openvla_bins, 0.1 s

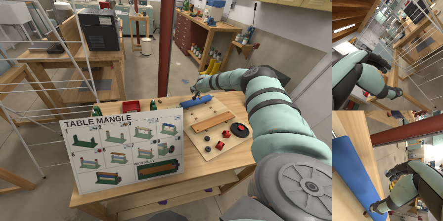R 201 -102 853, 35 50 79, -46 -64 61, 65, tips 13 0 104, 18 78 106, 3 78 106. L -579 88 192, -27 42 87, 44 85 -28, 46, tips 12 -10 105, 17 -69 106, 3 -69 105. Base. Head -31 37. Camera 600, 7 -72 -69

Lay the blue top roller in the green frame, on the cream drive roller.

128 129 129 128 128 128 205 128 128 128 128 128 128 128 128 128 128 128 128 128 128 128 146 128 128 128 128 128 128 128 128 128 128 128 128 128 128
